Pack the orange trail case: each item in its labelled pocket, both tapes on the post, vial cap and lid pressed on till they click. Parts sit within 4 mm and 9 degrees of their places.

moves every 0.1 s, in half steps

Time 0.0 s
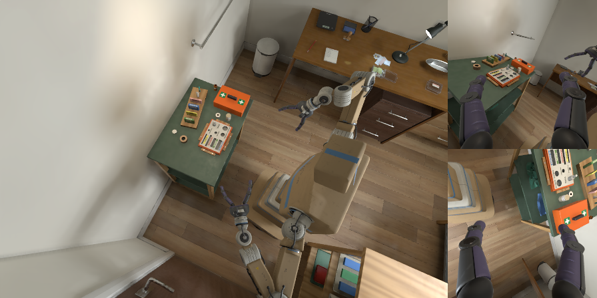C569 R601752392457590496432470567126t500426646i500574647e679702419 L524750297488507599592463513126t500575646i500426647e561741179

R502498500 L502498500
R502496500 L502494500
R502488498e500490498 L502488498e498484502
R504478499e505476495 L504478499e500470500
R504468499e512460490 L504468499e498458502
R504462499e515448484 L504460501e496454501
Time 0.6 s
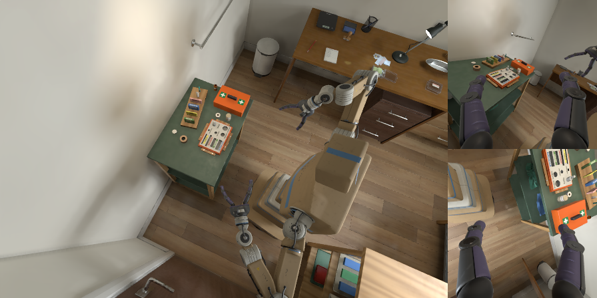C569 R601748392457590496432470567126t500426646i500574647e680698418 L524746297488507599592464513126t500575646i500426647e561736179

R502454500e518440479 L502452500e496450501
R502446500e519436475 L502444500e498450502
R502446500e516438476 L502446498e498450500
R502450500e513442482 L502452498e498452500
R502452500e510446488 L502452500e498452502
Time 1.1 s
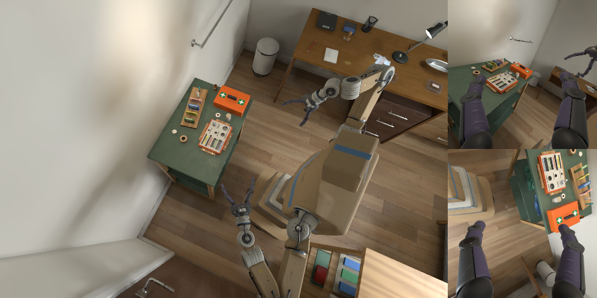C569 R601736392457590496432471567126t500426646i500574647e684682412 L524733297488507599592463513126t500575646i500426647e561723179

R504454501e508450491 L502454500e498454502
R504454499e505452493 L502454500e498454500
R504456499e503454494 L504454501e498454500
R502458498e503456496 L504456501e498456502
R502460500e502458498 L502460498e498458500
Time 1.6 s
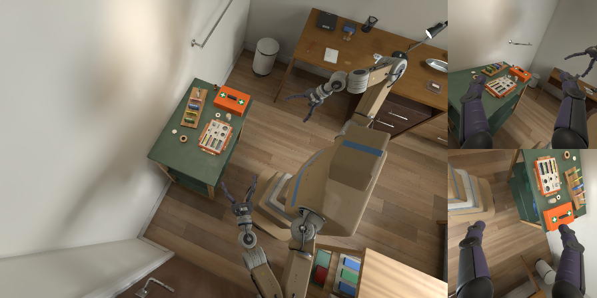C569 R601725392457590496432471567126t500426646i500574647e686670410 L524722297488507599592463513126t500575646i500426647e561711179

R502454500e502456498 L502454498e498456500
R504454501e502456498 L502454500e498454502
R504456501500502502500e502458498 L504456501e498454502
R504458501e502458500 L502458500e498456502
R504454499e500454498 L502454500e498454500
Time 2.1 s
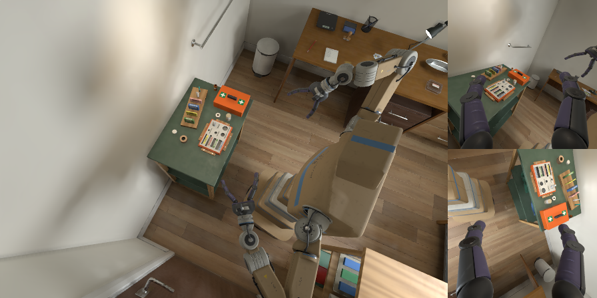C569 R601714392456590496433470568126t500426646i500574647e686658410 L524711297488507599592464513126t500575646i500426647e561699179

R504454499e500454498 L502454500e498454502
R502452500e498452498 L502452498e500452500
R502454500e498454498 L504452499e500452500
R504452501e500454498 L504454501e498454502
R504452499e500456498 L504454501e498454502
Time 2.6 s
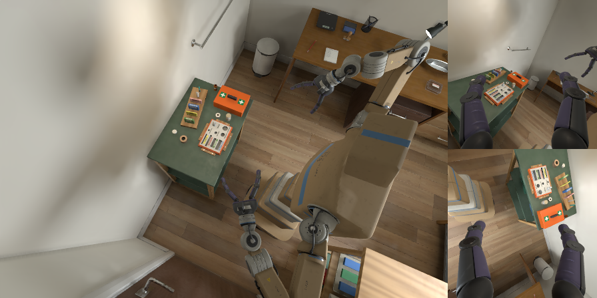C569 R601702392456590496433470568126t500426646i500574647e687647409 L524700297488507599592463513126t500575646i500426647e561687179

R504452499e500456500 L502454500e498454502
R504454499e500456500 L502454498e498452502
R504454501e500456500 L502454500e498452502
R504454501502500500500e500456500 L502454500e498452502
R504454499e500456500 L502454500e498452502
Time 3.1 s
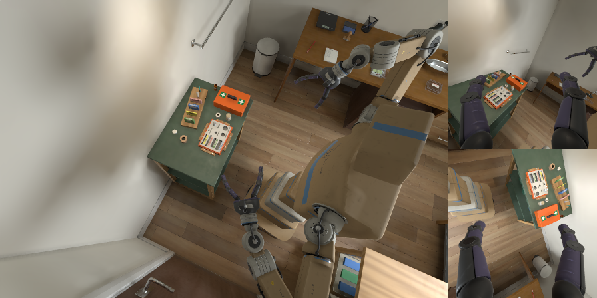C569 R601691392456590496433470568126t500426646i500574647e687635409 L524689297488507599592463513126t500575646i500426647e560675179

R502462498e500460502 L504462499e498454502
R502470500e499464504 L504470499e496458501
R504480501e499476504 L504480501e496470501
R504490499e502490502 L502490500
Re500498500
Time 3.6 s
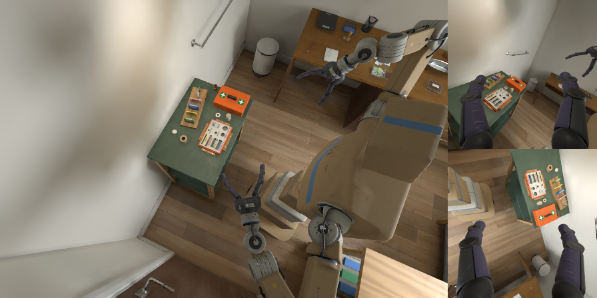C569 R601685392456590497433469568126t500426646i500574647e687628410 L524683297488507599592463513126t500575646i500426647e560666180

hold
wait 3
R500498500498502502500
R496498499496506501500
R488498498491512503500
R482500497487516504500
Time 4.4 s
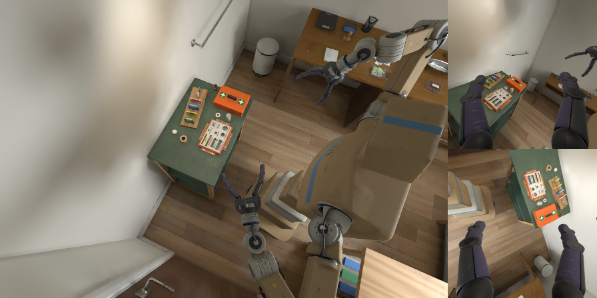C569 R600685392455589496436471571126t500426646i500574647e686628410 L524683297488507599592463513126t500575646i500426647e560666180

R476500496483520505500e478512519
R472500495479526504500e474516524
R466502496475532506500e469518525 L504496501
R460504495471538505500e467520525
R454504494464544506500e465526528
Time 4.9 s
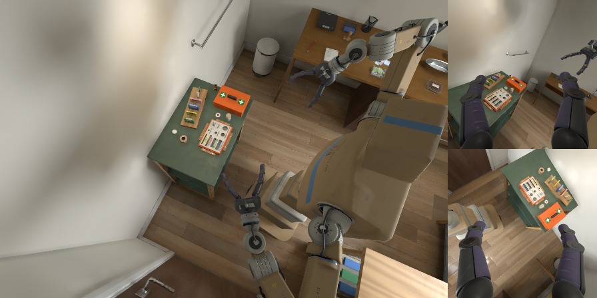C569 R591686390450586490457485589126t500426646i500574647e679631415 L524683297488507599592463513126t500575646i500426647e560666180

R452504496458546507500e464532530
R448504497452552506500e462538532
R445506499446558505500e460544534
R443510502441562502500e460550534
R442512508435566501500e462556532
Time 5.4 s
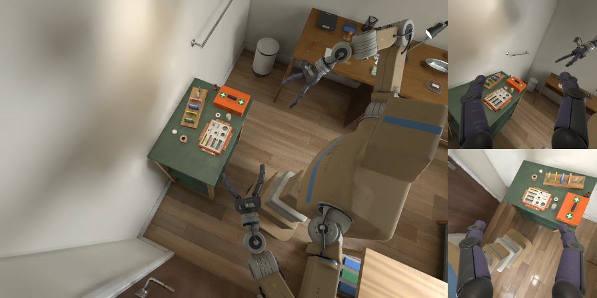C569 R576688389441578480503527596126t500426646i500574647e669641423 L524683297488507599592463513126t500575646i500426647e560666180

R443514514429572498500e464566532
R446518521425576497500e469570529
R446522529420582494500e473576528
R448530540414584493500e477580524
R453538551408588490500e482586521
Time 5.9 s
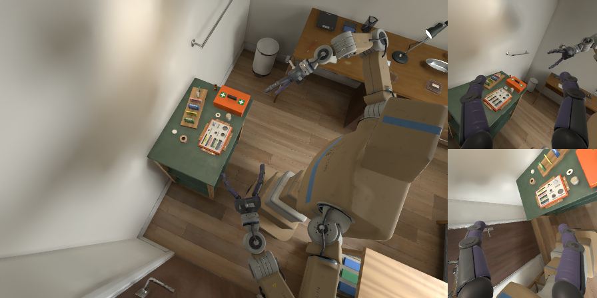C569 R561693395429566476557574537126t500426646i500574647e661659430 L524683297488507599592463513126t500575646i500426647e560666180

R460548564405592487500e487588516
R471560574403596487500e496592511
R482572582401598487500e503592509
R494586590399602486500e510594502
R507596597399604486500e515590497
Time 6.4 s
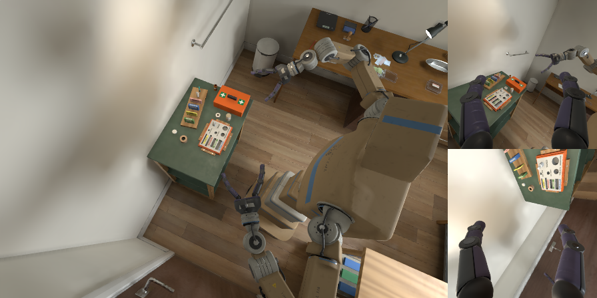C569 R553710415420559487547547426126t500426646i500574647e660682433 L524683297488507599592463513126t500575646i500426647e560665180

R518604596398608488500e518590491
R522600585402606493500e517584487
R518586570405602500500e511578482
R510570559405600508500e506574479
R503552551407600518500e503572474
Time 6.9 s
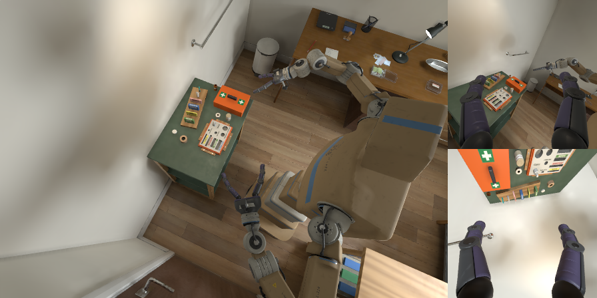C569 R556733437421561508463464414126t500426646i500574647e664703430 L524683298488507599592464513126t500575646i500426647e560666180

R498538546408600527500e500576467
R498526546409600535500e496574463
R504520549410598539500e497572459
R517522554409600545500e498572453
R532528558413598546500e502568452
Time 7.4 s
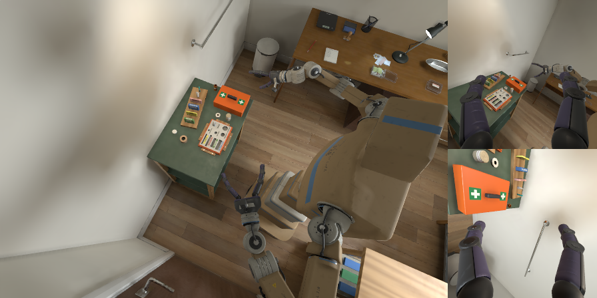C569 R556742451422554531448416516126t500426646i500574647e664721420 L524683298488507599592463513126t500575646i500426647e560666180

R550540562415600544500e505566448
R565550558419598543500
R576558552426594540500
R586568543431590535500
R589570534440584530500e510538453
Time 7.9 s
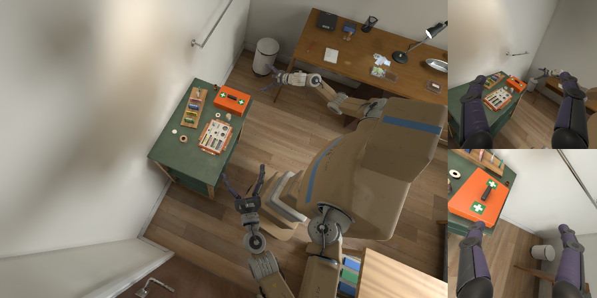C569 R574756466439560552523450584126t500426646i500574647e667736406 L524683297488507599592463513126t500575646i500426647e560666180

R589568524447578525500e513530458
R589564516453572522500e513526462
R582558508462564520500e512522466
R572552505469554515500e511516471
R559540500476542510500e508512477
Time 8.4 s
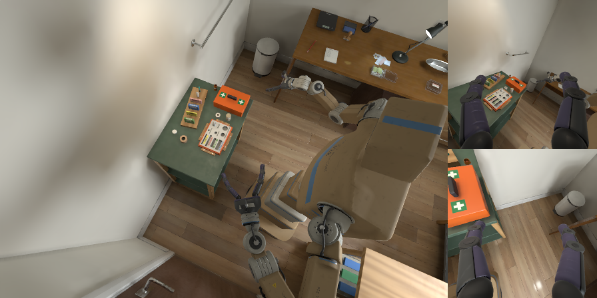C569 R596774470460572556576491565126t500426646i500574647e671743396 L524683297488507599592463513126t500575646i500426647e560666180

R547532498483532507500e505508483
R533520498489524504500e504506490
R517508497493512503500e503502496
R506500499e500500502
R502496500500500500500e500498502
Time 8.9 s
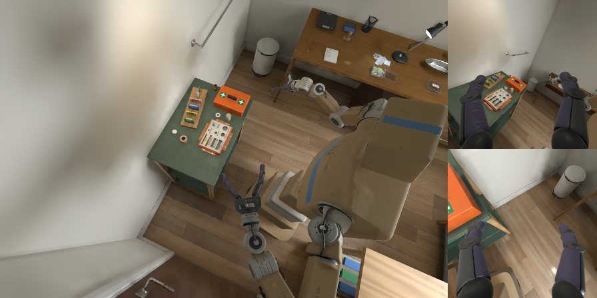C569 R603779470467577555586501550126t500426646i500574647e672744393 L524683297488507599592463513126t500575646i500426647e560666180

hold
hold
B500499502
B502496508
B505491519
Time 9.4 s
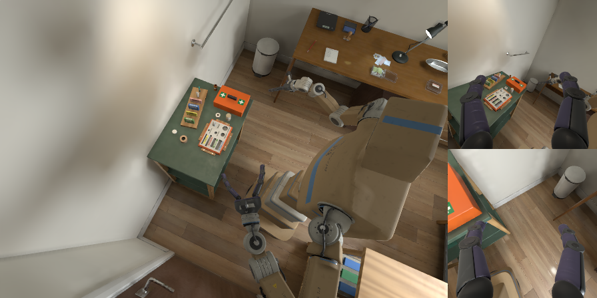C569 R602779470467577555586500551126t500426646i500574647e671744394 L524683297488507599592463514126t500575646i500426647e561666180

B509485530
B512479542
B515473552
B518469561
B520466568
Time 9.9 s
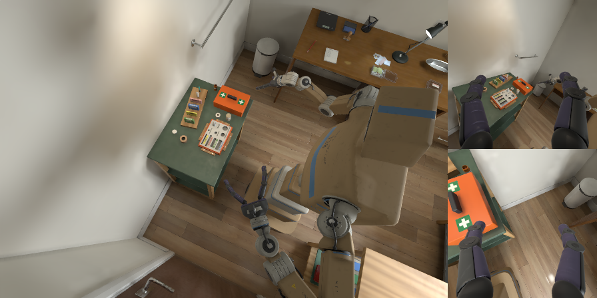C569 R577779476459577549577500564126t500426646i500574647e657744412 L526683293472507596589463528126t500575646i500426647e581666183

R502498498 B522463576
B523461579
B525459582
B526459584
B525460583
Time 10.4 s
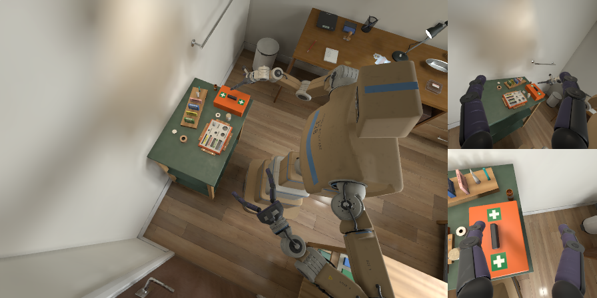C569 R529779477447577536556500583126t500426646i500574647e624744437 L532683287447507584577463552126t500575646i500426647e616666196

B524460581
B523462576
B521465571
B519469564
B516472556
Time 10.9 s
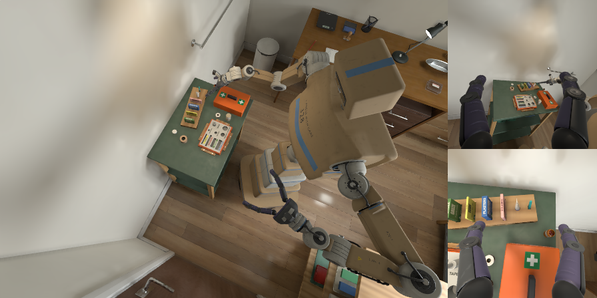C569 R486779465439577520532500595126t500426646i500574647e588744451 L539683282426507567561464571126t500575646i500426647e644666217

B513477546
B510482535
B507488523
B503494512
hold
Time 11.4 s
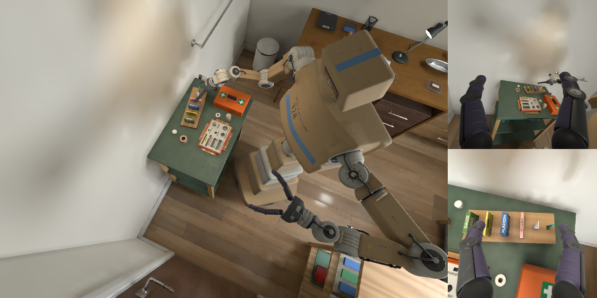C569 R469780456437577513521500598126t500426646i500574647e572744455 L542683281419507558552464577126t500575646i500426647e654666228

hold
hold
hold
hold
hold
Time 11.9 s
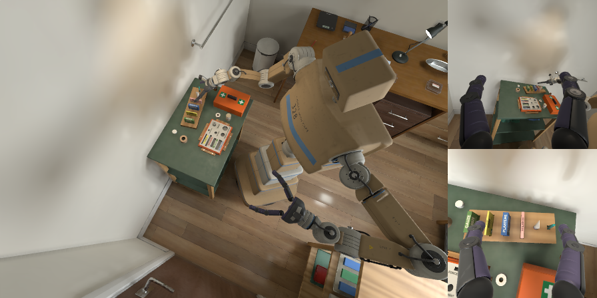C569 R469779456437577513521500598126t500426646i500574647e572744455 L542683281419507558553463577126t500575646i500426647e654666228

hold
hold
R493512505500500498500t500508500i500492500
R483528507499500496500t500512500i500488500
R476540508499500496500t500511500i500489500
